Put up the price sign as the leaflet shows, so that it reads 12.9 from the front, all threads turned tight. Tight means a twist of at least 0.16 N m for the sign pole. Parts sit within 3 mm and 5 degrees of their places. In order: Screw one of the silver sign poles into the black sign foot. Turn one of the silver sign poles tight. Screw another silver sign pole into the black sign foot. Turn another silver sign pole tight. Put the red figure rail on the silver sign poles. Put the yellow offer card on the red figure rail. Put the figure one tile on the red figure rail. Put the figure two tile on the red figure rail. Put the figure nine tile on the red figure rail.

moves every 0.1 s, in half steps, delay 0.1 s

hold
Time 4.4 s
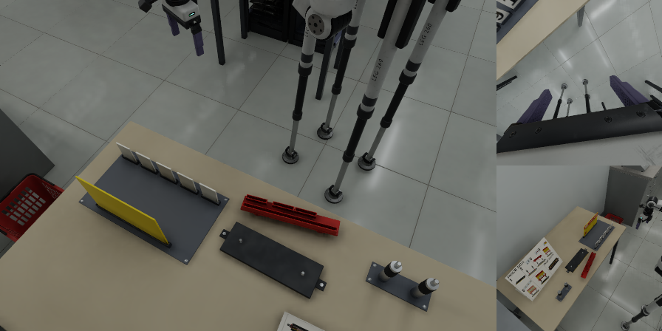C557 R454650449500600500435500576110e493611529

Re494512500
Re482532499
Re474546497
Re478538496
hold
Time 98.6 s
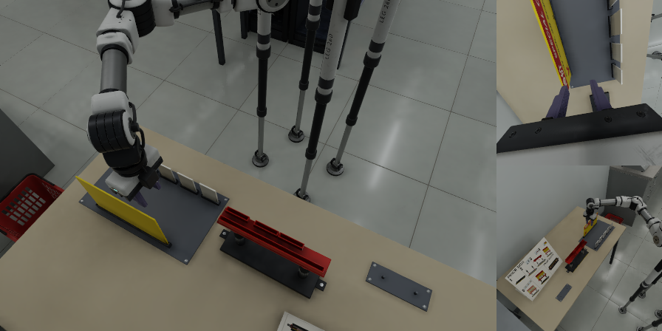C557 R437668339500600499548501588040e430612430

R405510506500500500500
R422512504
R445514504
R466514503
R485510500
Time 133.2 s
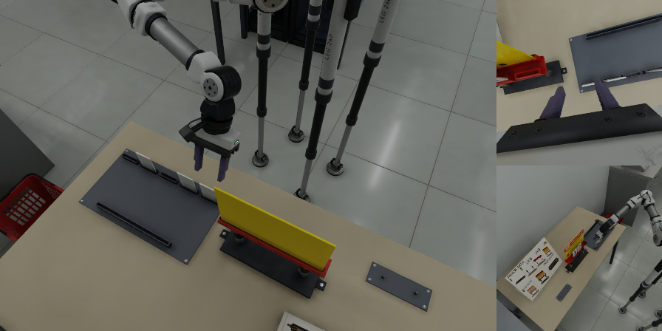C557 R471675358481591462412501548055e426601445

R430560562
R440558546
R454552533
R469542516e495528526
R482532504
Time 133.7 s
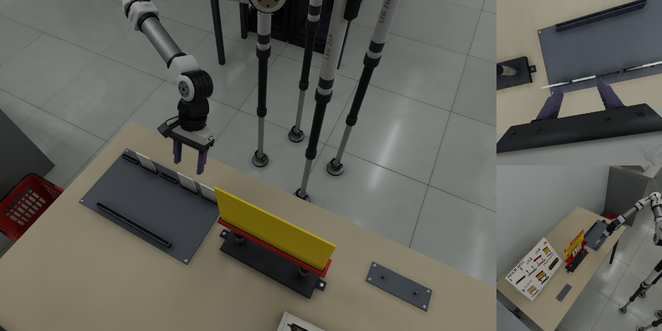C557 R455690371481591463412501548063e422607466

R492518500
hold
hold
hold
hold
R494516492
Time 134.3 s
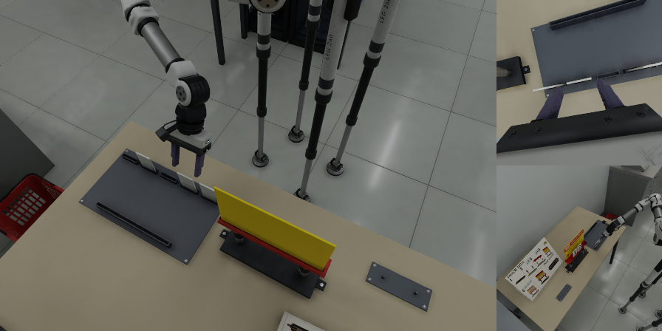C557 R453693371480591463412501548063e421611468

R490532485
R490536483
R493528486
R498514493
hold
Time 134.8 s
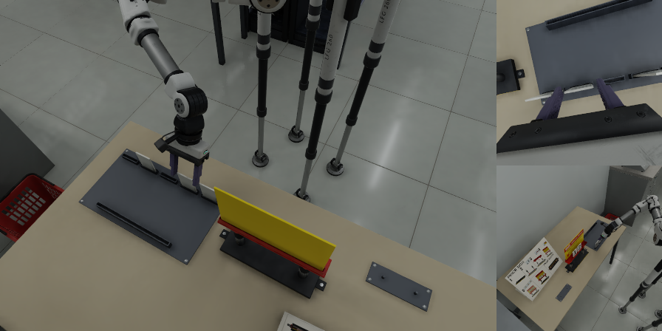C557 R451700368480591463412501548063e421615465

hold
R500500500500502500484
hold
hold
hold
hold
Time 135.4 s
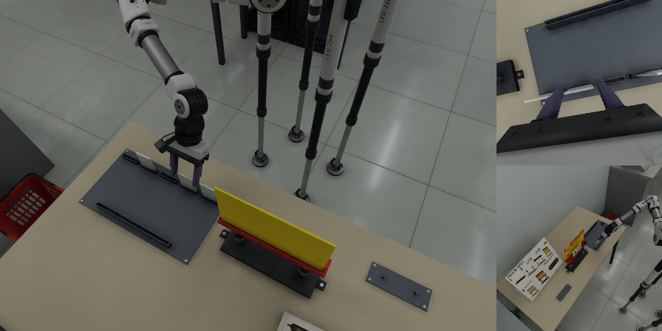C557 R451700368480591463413501549058e421615464

hold
hold
R500500500500500500495
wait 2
R500484500
R500464500
R502446501
R505432497
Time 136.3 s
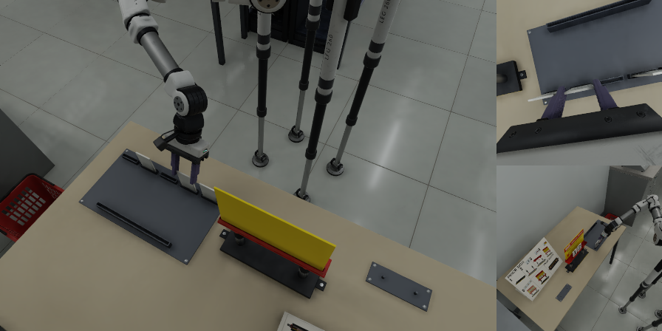C557 R451696368480591463413501549051e421613465

R512416493
R522404487e510446494
R537400477e512450478
R552404468
R567418460500498500500
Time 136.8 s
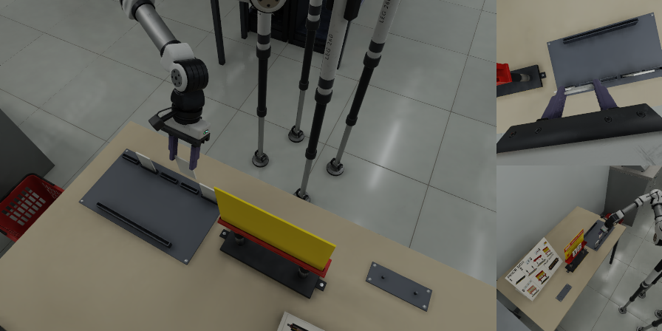C557 R456673365480591463413501549051e423599464

R577432450
R583450437
R584464427e528502394
R577482421e529530390
R565500418e536528398
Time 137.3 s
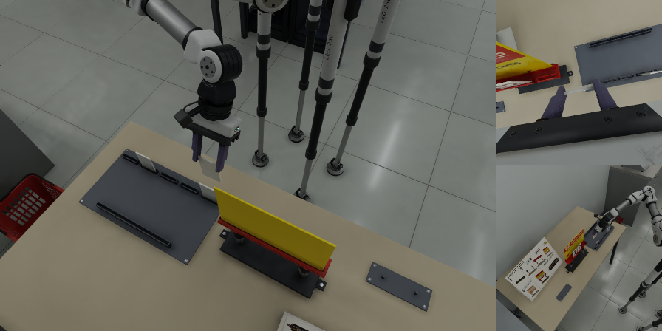C557 R476657351480591463412501548051e430592442

R549510426e536516419
R537512439e534512436
R524512455
R515510469
R507506483
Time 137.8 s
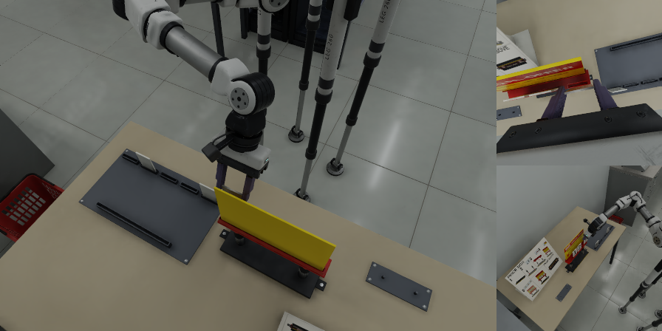C557 R489658333480591463412501548051e438597421

hold
hold
hold
hold
R502508501502500501509
R502518501504502501500
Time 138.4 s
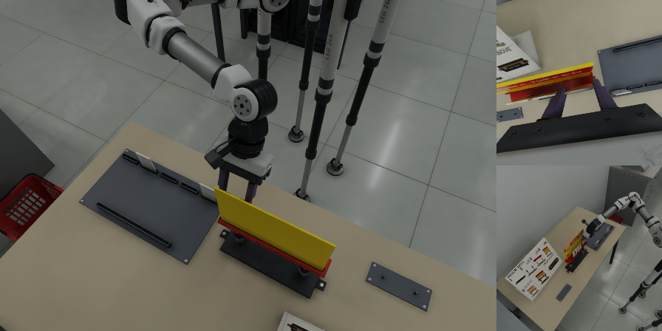C557 R490659331481591462412501548051e439598419

R502522501
R500520500
R500518500
R500516500500500500509
hold
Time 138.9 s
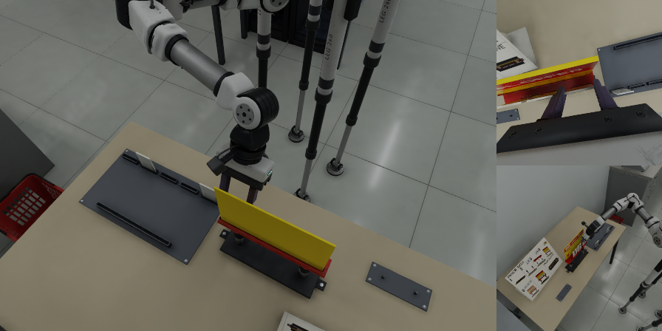C557 R490664331480591464413500549052e440600417

R500502500500500500509
hold
hold
R500500500500500500510
hold
hold
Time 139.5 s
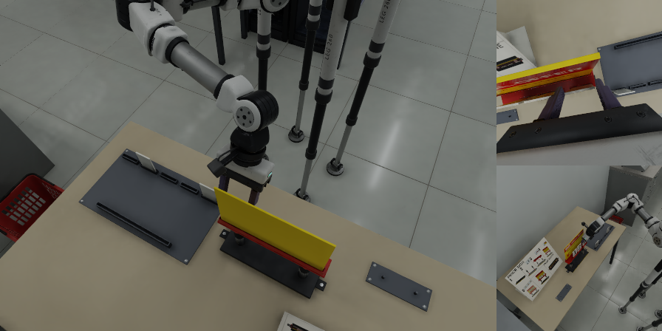C557 R490665331480591464413500549062e440600417

hold
hold
hold
hold
hold
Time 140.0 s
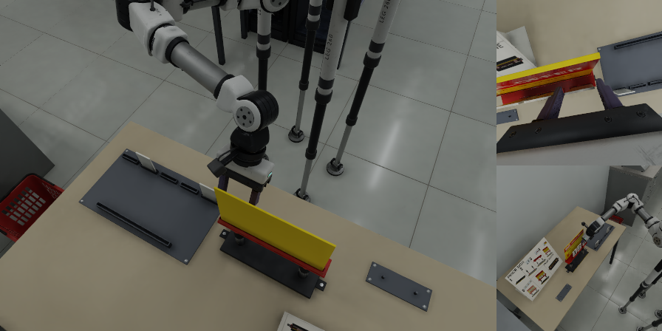C557 R490665331480591464413500549062e440600417

hold
R500500500500500500497
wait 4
R500500500500500500497
hold
hold
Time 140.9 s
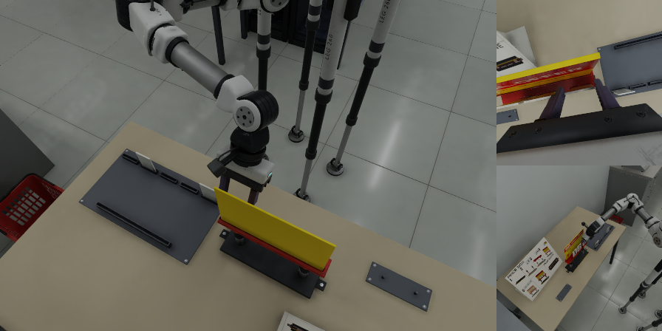C557 R490665331480591464413500549056e440600417

hold
R500488500
R500476500
R500468500
R501466502
R503458511
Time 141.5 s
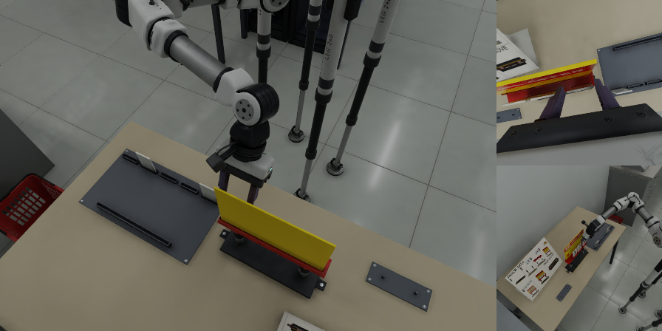C557 R490660331480591464413500549056e440598418

R507454527500500500540
R518458550500500500540
R525468569500500500540
R525478571500500500540
R522486564500500500530e489490524
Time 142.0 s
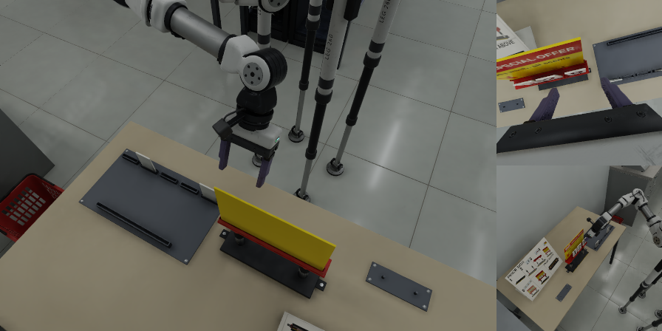C557 R494650343480591464413500548087e439591424

R518490548e486512513
R512494532e487528503
R506498516e492524498
hold
hold
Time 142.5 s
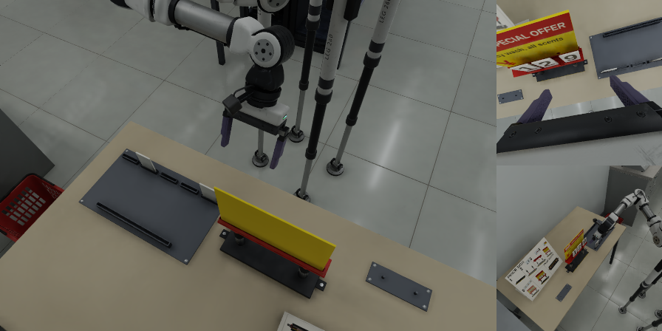C557 R498648352480591464413500548110e436593427

R500500500
hold
hold
hold
hold
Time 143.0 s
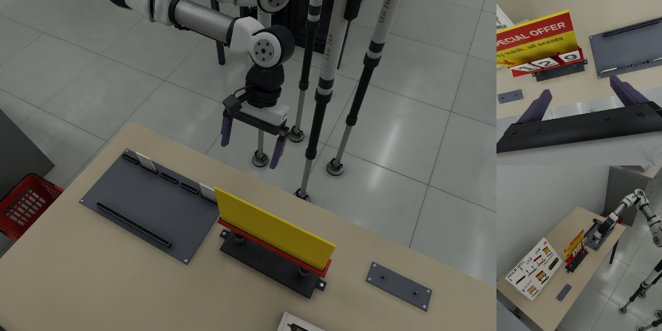C557 R498648352480591464413500548110e436594427

hold
hold
hold
hold
hold
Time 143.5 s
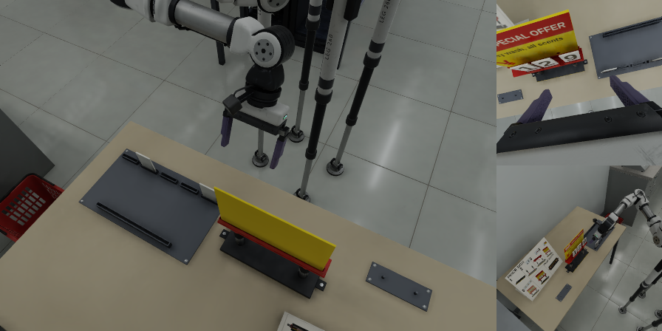C557 R498648352480591464413500549110e436594427

done
